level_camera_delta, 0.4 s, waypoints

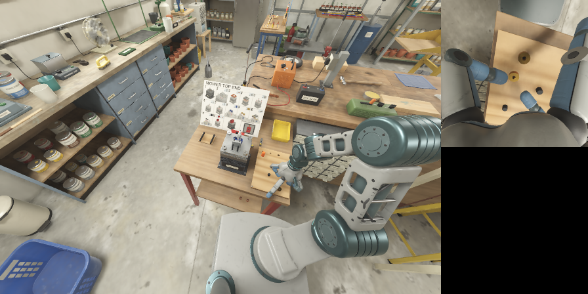R 325 728 326, 0 100 0, -67 0 74, 37, tips 0 -28 128, 124 0 138, 0 28 127, -124 0 138. Base. Camera 747, 0 80 60, 100 0 0

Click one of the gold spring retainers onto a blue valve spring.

R501521501500500500496t500503498i499500501m500496498r501500501 B500500500
